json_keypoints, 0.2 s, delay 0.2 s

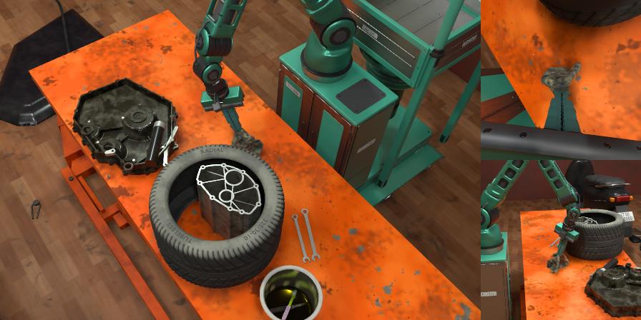R 646 -60 101, -25 20 -95, 70 -64 -32, 2. Camera 1283 807 1395, -35 -47 -81, -80 60 1
{"arm": {"points": [675.2, -84.1, 214.8, 637.8, -52.8, 104.6, 653.4, -67.0, 97.5]}}

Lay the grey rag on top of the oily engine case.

{"arm": {"points": [712.8, -126.3, 295.3, 688.2, -102.2, 179.9, 702.8, -115.3, 175.8]}}
